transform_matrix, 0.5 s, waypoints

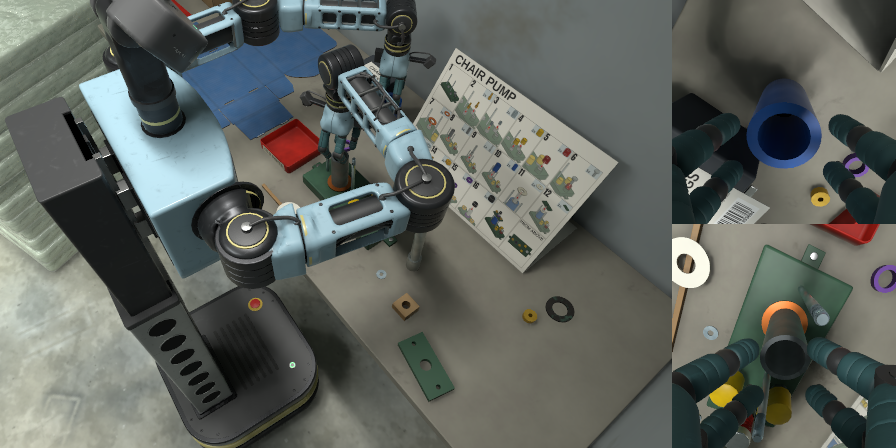R 389 3 150, 0 -1 -100, 87 49 0, 30, tips 18 -24 131, 19 23 131, -19 23 131, -19 -23 131. L 614 114 112, 0 0 -100, -74 -68 0, 57, tips 18 37 131, 19 -37 131, -19 -37 131, -19 36 131. Base. Camera -36 -631 999, 30 46 -83, 84 -54 0
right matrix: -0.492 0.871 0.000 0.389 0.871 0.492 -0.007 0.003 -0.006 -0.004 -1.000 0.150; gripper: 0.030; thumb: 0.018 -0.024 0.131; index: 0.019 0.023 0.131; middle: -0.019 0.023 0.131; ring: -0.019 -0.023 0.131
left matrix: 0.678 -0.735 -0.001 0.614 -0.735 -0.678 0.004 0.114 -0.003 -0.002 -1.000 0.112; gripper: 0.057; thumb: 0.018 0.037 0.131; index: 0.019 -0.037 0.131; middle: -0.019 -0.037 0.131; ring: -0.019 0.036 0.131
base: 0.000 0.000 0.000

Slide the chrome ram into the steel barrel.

right matrix: -0.505 0.863 -0.003 0.366 0.863 0.505 0.000 -0.101 0.002 -0.003 -1.000 0.202; thumb: 0.018 -0.023 0.131; index: 0.019 0.024 0.131; middle: -0.019 0.024 0.131; ring: -0.019 -0.024 0.131
left matrix: 0.678 -0.735 0.000 0.614 -0.735 -0.678 0.005 0.114 -0.004 -0.003 -1.000 0.112; ring: -0.019 0.037 0.131
